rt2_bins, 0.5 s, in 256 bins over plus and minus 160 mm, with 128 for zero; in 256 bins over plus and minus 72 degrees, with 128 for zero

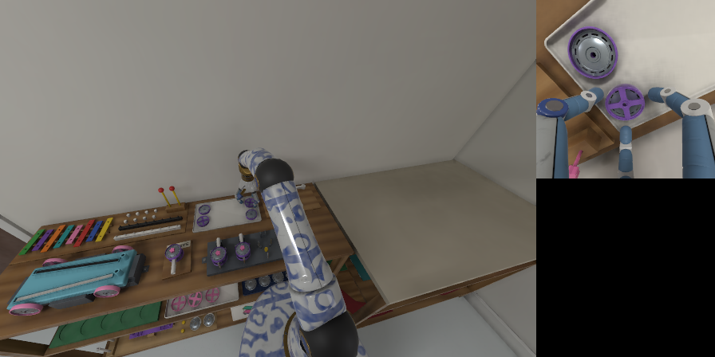R 631 88 807, -1 2 -100, 89 46 0, 67, tips 0 -41 147, 36 21 147, -36 21 147. Base. Camera 22 132 1486, 73 -17 -66, -22 -98 0

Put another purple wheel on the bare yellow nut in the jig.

0 128 128 123 128 128 127 189 128 135 128 122 124 128 134 125 128 128 128 128
